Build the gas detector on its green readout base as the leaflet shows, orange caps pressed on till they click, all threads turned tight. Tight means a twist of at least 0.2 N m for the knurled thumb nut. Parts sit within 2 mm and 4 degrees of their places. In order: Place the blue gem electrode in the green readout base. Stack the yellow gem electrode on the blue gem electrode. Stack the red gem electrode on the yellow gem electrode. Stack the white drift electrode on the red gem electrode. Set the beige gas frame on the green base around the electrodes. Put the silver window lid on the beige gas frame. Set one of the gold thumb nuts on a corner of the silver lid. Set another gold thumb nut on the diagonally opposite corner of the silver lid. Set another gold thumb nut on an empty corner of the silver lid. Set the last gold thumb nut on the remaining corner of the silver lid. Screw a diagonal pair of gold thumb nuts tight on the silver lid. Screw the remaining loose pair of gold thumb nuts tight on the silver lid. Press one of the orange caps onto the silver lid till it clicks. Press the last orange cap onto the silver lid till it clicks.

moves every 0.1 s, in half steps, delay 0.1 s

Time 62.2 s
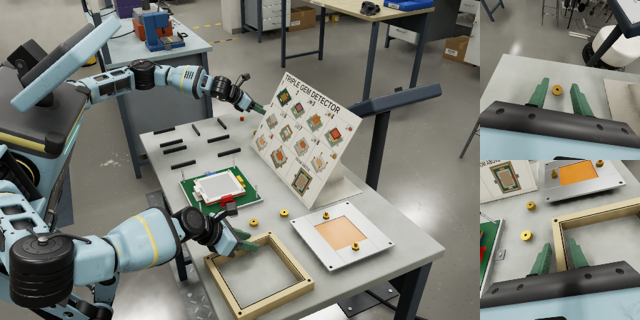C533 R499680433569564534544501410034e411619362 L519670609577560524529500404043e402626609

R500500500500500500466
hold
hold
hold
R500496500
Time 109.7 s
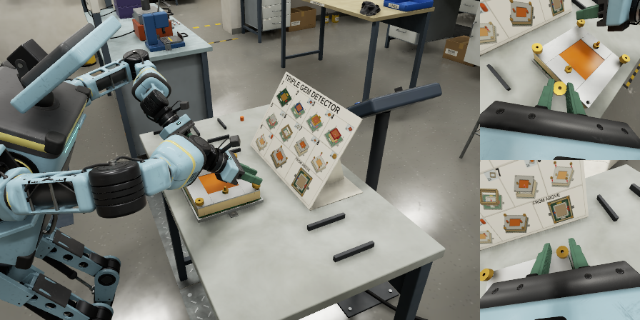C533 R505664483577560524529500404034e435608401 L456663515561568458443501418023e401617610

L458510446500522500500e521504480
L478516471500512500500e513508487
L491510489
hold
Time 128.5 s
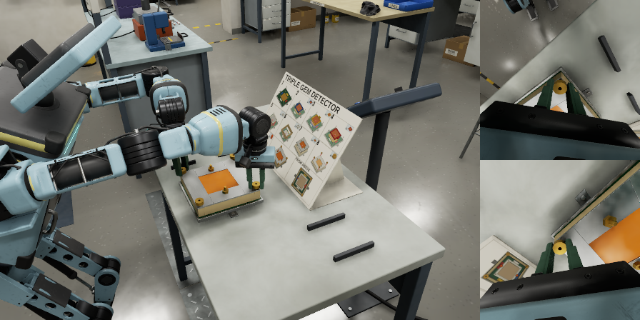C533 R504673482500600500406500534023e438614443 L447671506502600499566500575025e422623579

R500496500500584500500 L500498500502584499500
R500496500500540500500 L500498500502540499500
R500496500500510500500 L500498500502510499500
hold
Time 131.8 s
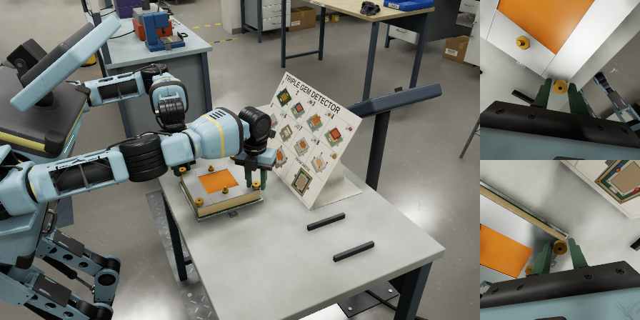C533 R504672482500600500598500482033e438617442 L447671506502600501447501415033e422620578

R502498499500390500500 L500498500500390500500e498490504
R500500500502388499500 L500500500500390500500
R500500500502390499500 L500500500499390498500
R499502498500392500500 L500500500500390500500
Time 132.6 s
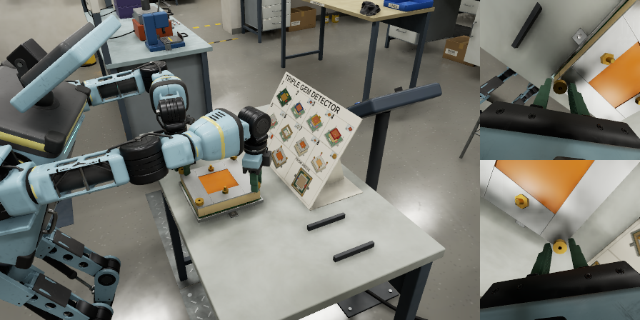C533 R504672482500600500508500600033e438618441 L447671506502600500590498456033e421617579

R500502500500416500500 L500500500500416500500
R500500500500458500500 L500500500500460500500
L500500500500490500500
hold
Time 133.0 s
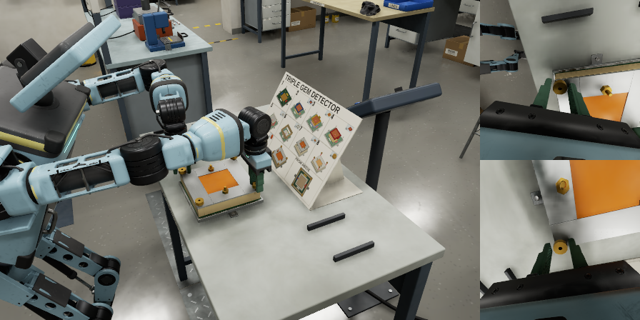C533 R504672482500600500460500592033e438618441 L447671506501600500600499503033e421617579

R500500500500502500467 L500500500500500500467
hold
R500500500
hold
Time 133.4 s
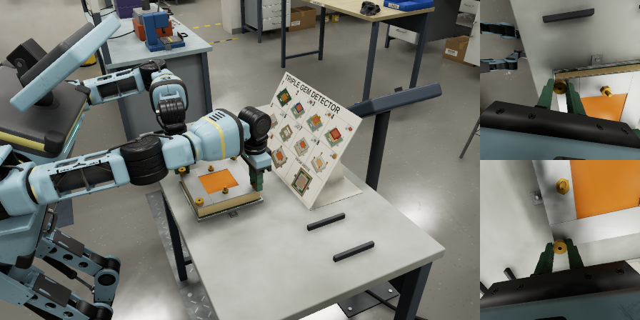C533 R504672482500600500460499592025e438618441 L447671506501600500600499504024e421617579

R500500500500524500500 L500500500500526500500
R500500500500568500500 L500500500500570500500
R500500500500598500500 L500500500500598500500
R500500500498608501500 L500500500500608500500
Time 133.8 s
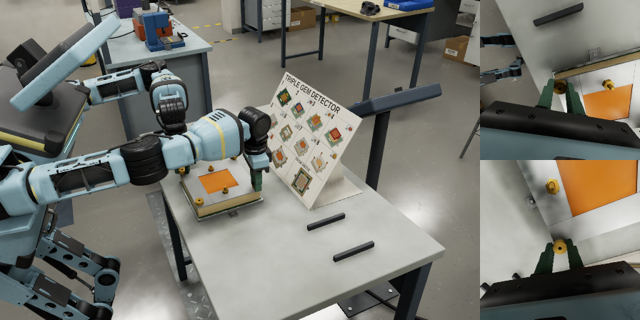C533 R504672482500600500484500599025e438618441 L447671506501600500598499479023e421617579

R500500500498610501500 L500500500502610499500e500498500
R500500500500610500500e501490502 L500500500502610499500
R500500500500610500500 L500498500503610501500
R500500500500608500500 L498498501503608501500
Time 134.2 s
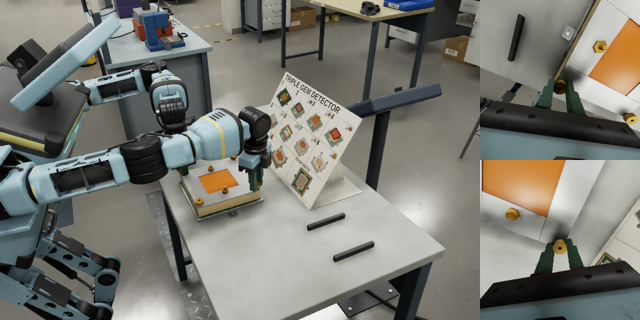C533 R504672482500600500570500572025e438617441 L447671506502600500541499409023e421618579

R501500502500610500500 L498498501500610500500
R501500502500612500500 L498498501501610502500
R501498502500610500500 L498498501503610501500
R501498502500608500500 L498498501502610499500
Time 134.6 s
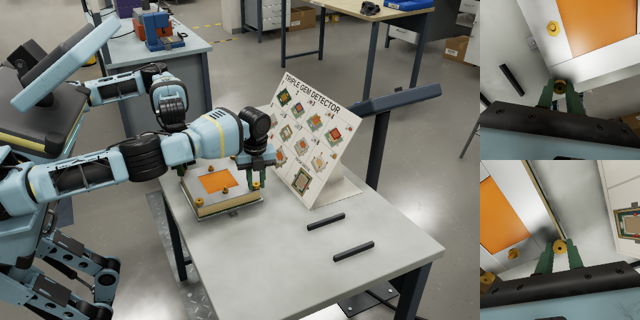C533 R504672482500600500600500496025e438616441 L447671506502600500461501408023e422620579

R501498502500610500500 L498498501502610499500e500498500
R501498502500610500500 L498498501503610501500
R501498502502608499500 L498498501503608501500
R501498502502610499500 L499498503502610499500
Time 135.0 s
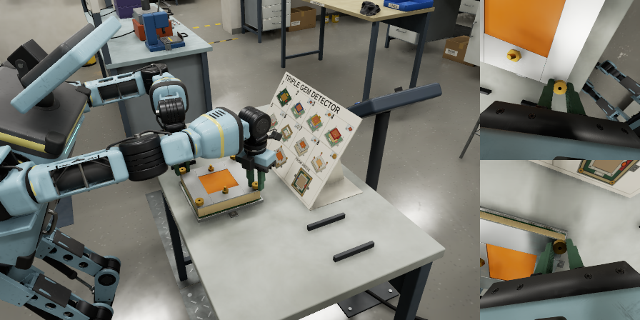C533 R504672482500600500564500424025e438616441 L447671506502600500405502468023e422621579

R501498502500610500500 L501498502502610499500
R503498501500610500500 L501498502502610499500
R503498501500608500500 L501498502502608499500e500496500
R503498501500610500500 L501498502502610499500
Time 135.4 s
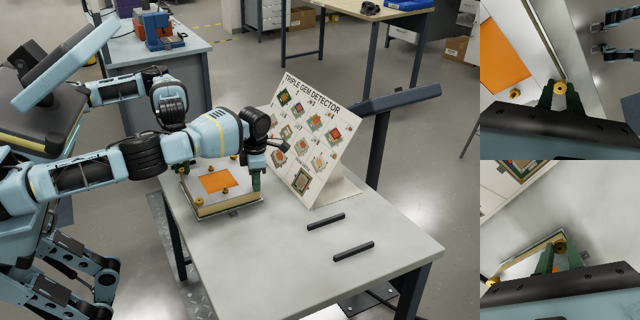C533 R504672482500600500487500401025e438616442 L447671506502600499413502548023e422622579

R503498501500612500500e497492502 L501498502502610499500
R503498501500610500500 L501498502502608499500e501500497
R503498501500610500500 L501498502502610499500
R503498501500610500500 L500498500502610499500
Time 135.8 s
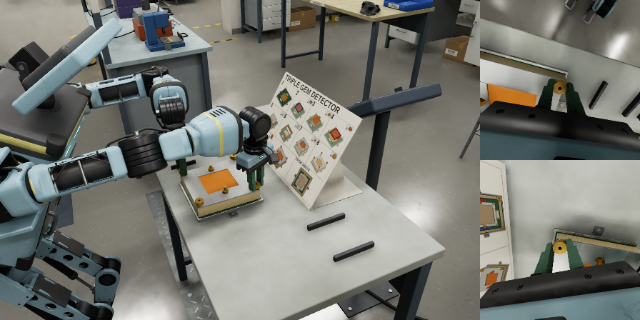C533 R504673482499600500417499444025e438614443 L447671506502600499478501597023e422622579

R503498501499608498500 L500498500502610499500
R502498499500610500500 L500498500502610499500
R501498502500610500500 L500498500502608499500
R501498502500608500500 L500498500502608499500e500496500
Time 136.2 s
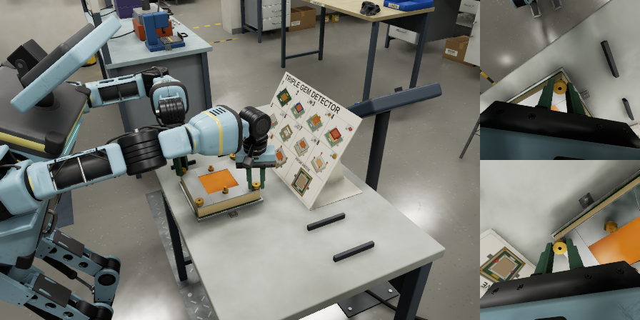C533 R504673482500600500403500524025e438613443 L447671506502600499557500582023e422623579

R501498502500582500500 L500498500502584499500
R500498500500540500500 L500498500502542499500
hold
hold
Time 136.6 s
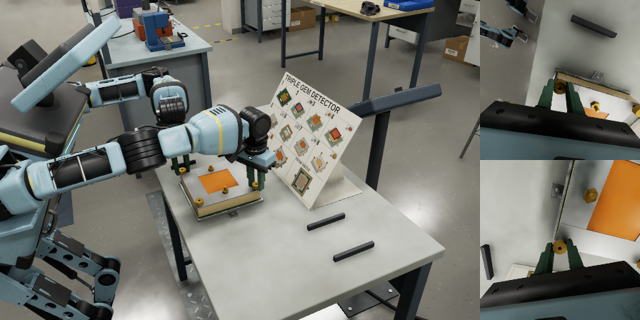C533 R504673482500600500425500566025e437613443 L447671506501600499589499545023e422623579

R501498502500500500510 L500498500500498500510
R501498502500500500508
R500498500 L500498500502500499500
hold
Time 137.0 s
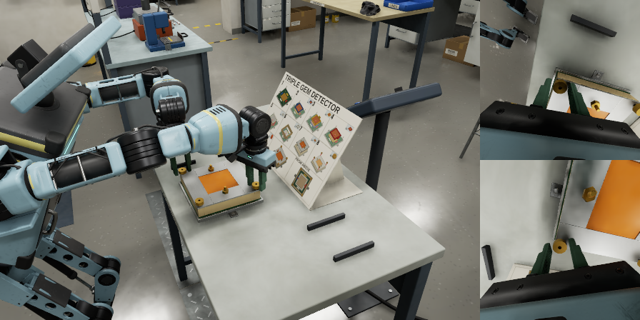C533 R504672482500600500425500566033e437613444 L447671506501600499589499546033e422623579

R501500497500492500500 L500502500500492500500
R500500500500454500500 L500502500500454500500
R500500500500412500500 L500500500500412500500
R500500500500396500500 L500500500498396501500
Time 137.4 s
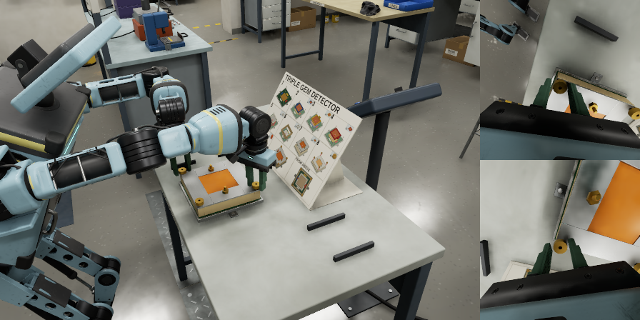C533 R504672482500600500411500546033e437614443 L447671506502600500575499566033e422623579

R500500500500392500500 L500500500497392499500
R500500500502392499500 L500500500499392498500e500494500
R500500500502390499500 L500500500500390500500
R500500500499392498500 L500500500498392501500
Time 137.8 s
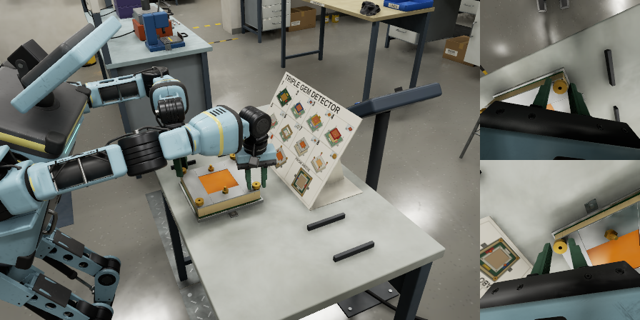C533 R504672482500600500406500466033e438614442 L447671506502600500503500600033e422622579

R500500500499392498500 L501500502498390501500e498492504
R500500500500390500500 L501500502498390501500
R500500500500390500500 L500498500500390500500
R500502500500392500500 L499500498500392500500
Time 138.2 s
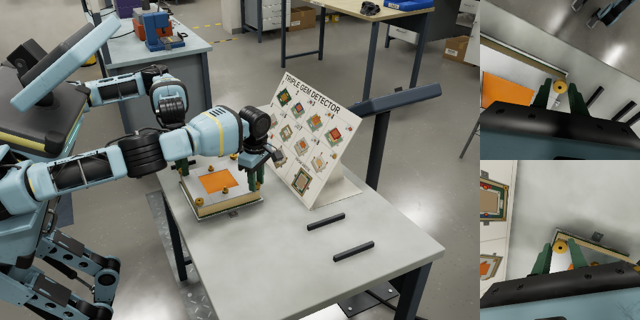C533 R504672482500600500453500412033e438614442 L447671506502600500435502576033e422621579

R500500500500392500500 L500500500499392498500
R500500500499390498500 L500500500499390498500
R500500500500390500500 L500500500498390501500e500492500
R500500500500392500500 L500500500498392501500
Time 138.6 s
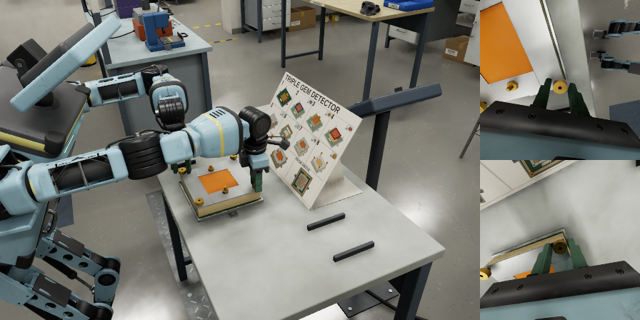C533 R504672482500600500543500410033e438616442 L447671506502600500400502492033e422620578

R500500500502390499500 L500500500499390498500
R502498499502390499500 L500498500499390498500
R500500500500390500500 L500500500500390500500
R499502503500390500500 L501500502498390501500
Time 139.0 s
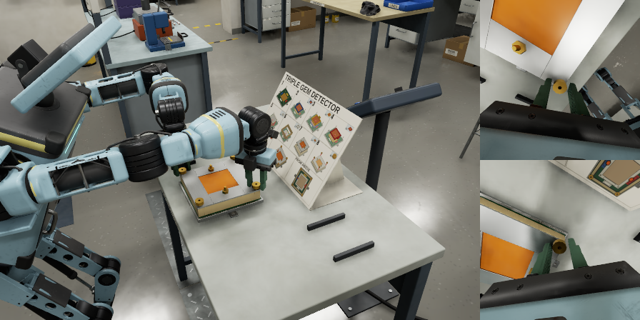C533 R504672482500600500596500472033e438616441 L447671506502600500439502421033e422620578

R501500502499392498500 L500500500498392501500e498492504
R500500500499390498500 L500500500500390500500
R499500498500390500500 L500500500500390500500
R499502498500390500500 L499502498500390500500
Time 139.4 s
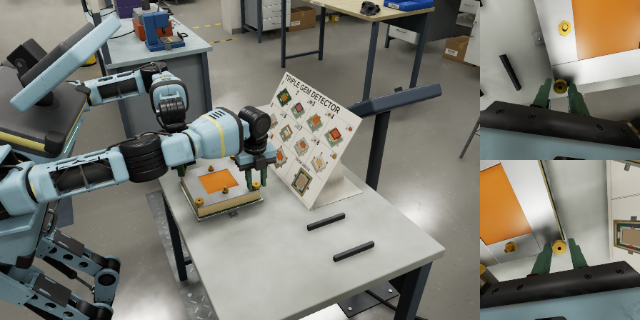C533 R504672482500600500591500543033e438617441 L447671506501600500507500400033e421619578

R500500500500390500500 L500500500500390500500
R500500500500390500500 L500500500499390498500e498488504
R500500500500392500500 L500500500497392499500
R500500500500392500500 L500500500498392501500
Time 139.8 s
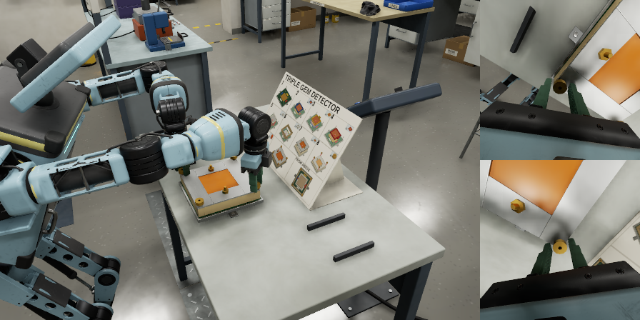C533 R504672482500600500519500598033e438617441 L447671506502600500585499447033e421617579

R501500502500398500500 L500500500500398500500
R501500502499436498500 L500500500500436500500
R500500500499478498500
L500500500500496500500
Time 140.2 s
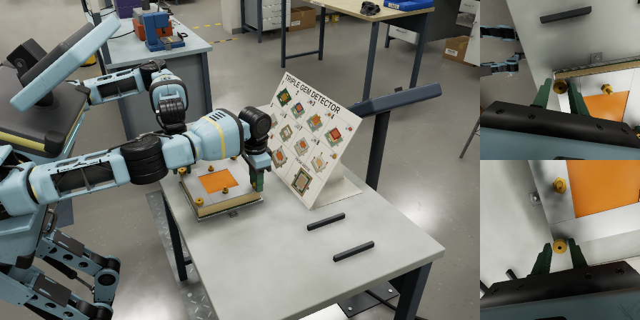C533 R504672482500600500460500592033e438618441 L447671506501600500600499503033e421617579

R500500500500500500467 L500500500500500500467
hold
hold
hold
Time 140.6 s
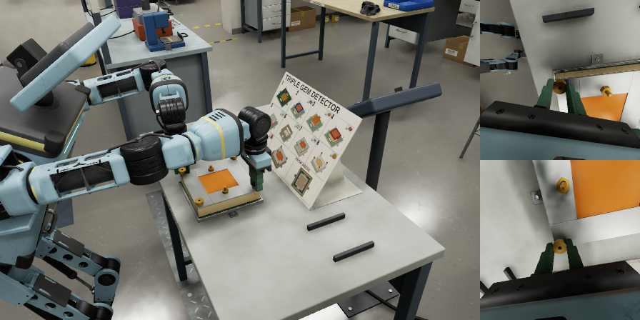C533 R504672482500600500460500592023e438618441 L447671506501600500600499503025e421617579

R500500500500508500500 L500500500500508500500
R500500500500546500500 L500498500500546500500
R500498500501586502500 L500498500500586500500
R500498500501604502500 L500498500500604500500
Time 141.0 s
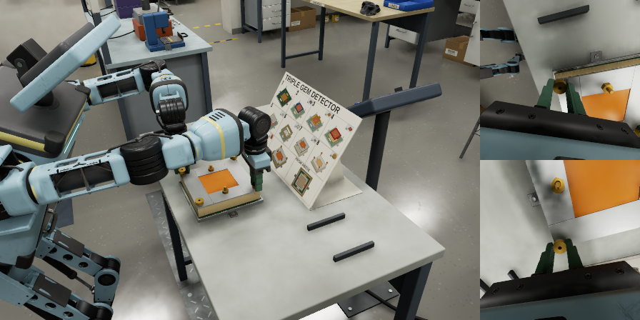C533 R504672482500600500484500599023e438618441 L447671506501600500598499479025e421618579

R500498500500606500500 L500498500502606499500
R500498500500608500500 L500498500502608499500e500498500
R500498500500610500500e499492498 L500498500503608501500
R500498500500608500500 L500498500503608501500
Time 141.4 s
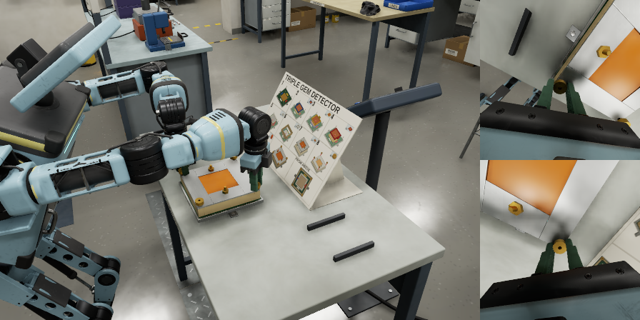C533 R504672482500600500552500585023e438618441 L447671506502600500560499420025e421618579

R501498502500606500500 L500498500502608499500
R501498502500608500500 L500498500500608500500
R501498502500610500500 L500498500501608502500
R501498502500608500500 L500498500503608501500e500498500
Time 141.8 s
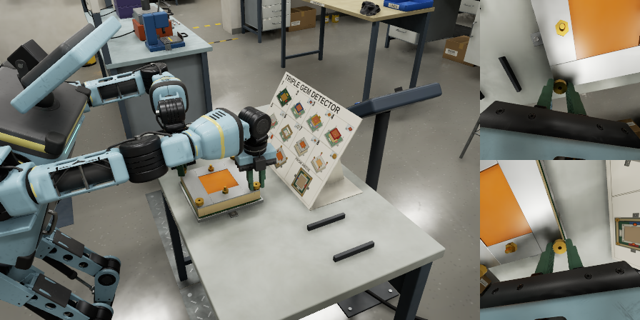C533 R504672482500600500600500509023e438617441 L447671506502600500472500404025e422620579

R501498502500606500500 L500498500502608499500
R501498502500608500500 L500498500502610499500
R501498502500608500500 L500498500502606499500
R501498502500608500500 L500498500502608499500
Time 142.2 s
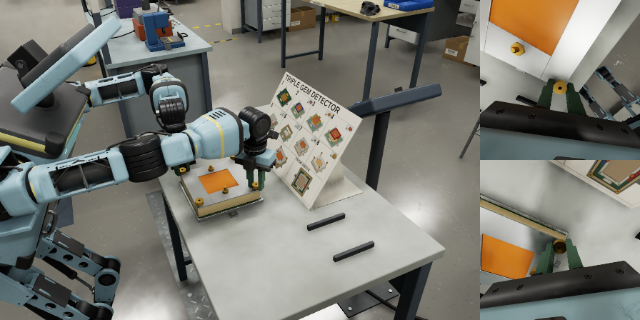C533 R504672482500600500575500434023e438616441 L447671506502600500411502455025e422621579

R503498501500608500500 L500498500502608499500
R503498501500608500500e499492505 L500498500502608499500e497496502
R503498501502608499500 L500498500502608499500
R503498501500608500500 L500498500502608499500
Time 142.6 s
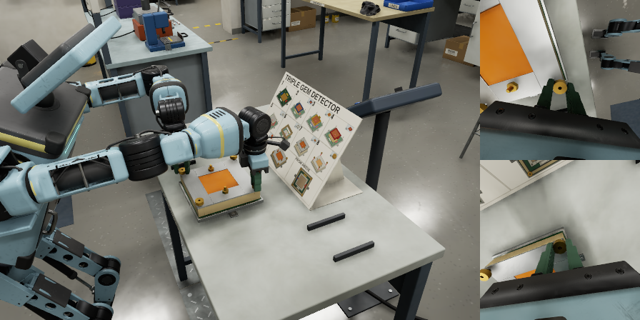C533 R504673482499600500502500400023e438615442 L447671506502600500407502535025e422621579

R503498501500608500500 L500498500500606500500
R503498501499610498500 L500498500500608500500
R503498501499608498500 L500498500502610499500
R503498501500608500500 L500498500502608499500
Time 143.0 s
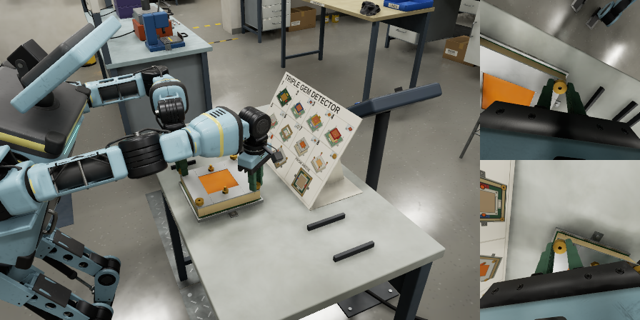C533 R504673482500600500428499431023e438615442 L447671506502600499462501593025e422622579

R503498501500610500500 L500498500501606502500e500496500
R501498502502612499500 L500500500501608502500
R501498502502604499500 L500500500502602499500
R502498499500566500500 L500500500502566499500
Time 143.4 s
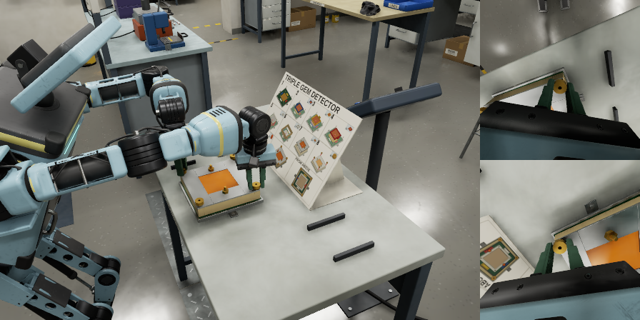C533 R504672482500600500400500504024e438614442 L447671506502600499540500592025e422623579

R502498499500524500500 L500500500500526500500
hold
hold
hold
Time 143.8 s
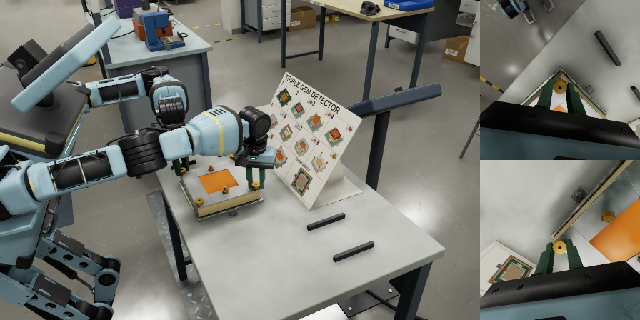C533 R504672482500600500403500523024e438614442 L447671506502600499557499582025e422623579

hold
hold
L500502500
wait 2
L500502500500528500500
L500502500500550500500
L500502500500536500500
L500500500500514500500
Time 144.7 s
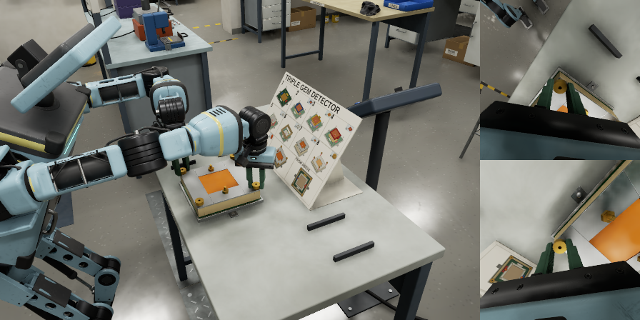C533 R504672482500600500403500523024e438614442 L447671506502600499574499567025e422623579

hold
hold
R502498499500502500510 L500500500500498500510
hold
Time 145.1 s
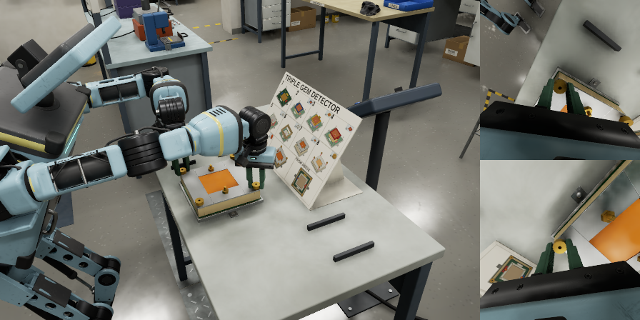C533 R504672482500600500403500523024e438614442 L447671506502600499576499565024e422623579

hold
hold
R498500501
R498492501 L500490500
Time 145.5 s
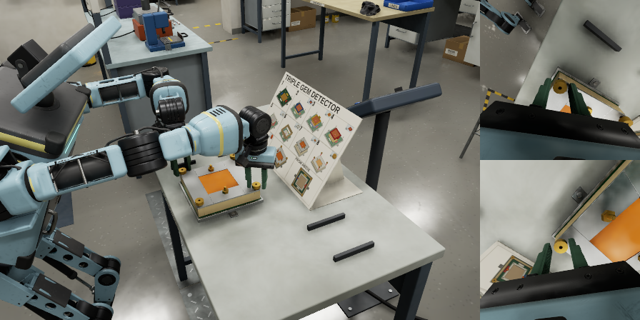C533 R504672482500600500403500524034e438614442 L447671506502600499575499566034e422623579

R500480500 L500480500
R500474500 L500474500
R498476501 L500476500
R498486501 L502486499
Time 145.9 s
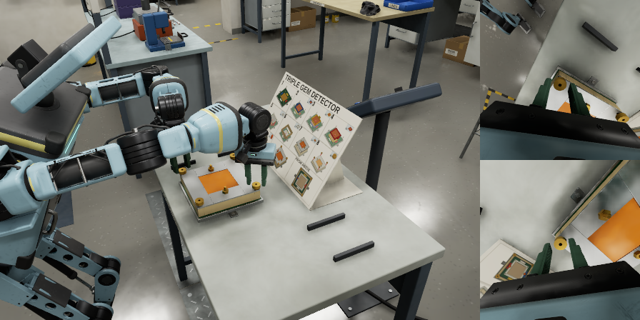C533 R504668482500600500403500524034e437612443 L447667506502600499575499566034e422621579

R500496500
L500500500
hold
hold
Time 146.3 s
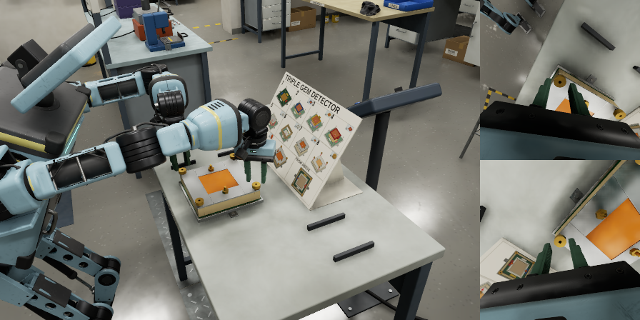C533 R504667482500600500403500524034e437612443 L447666506502600499575499566034e422620579

hold
R500502500
hold
R500502500
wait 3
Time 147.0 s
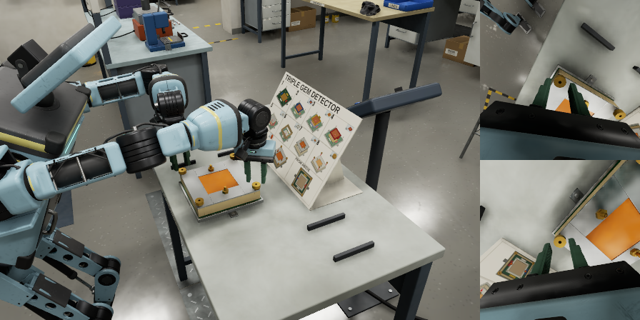C533 R504667482500600500403500524034e437612443 L447666506502600499575499566034e422620579

R499488498500490500503 L502488503500492500500
R496478493500476500500 L504478507501478502503
R490482487500450500500 L509484511501452502500
R485494479500422500500e502472454 L515494517502426499500e495484510
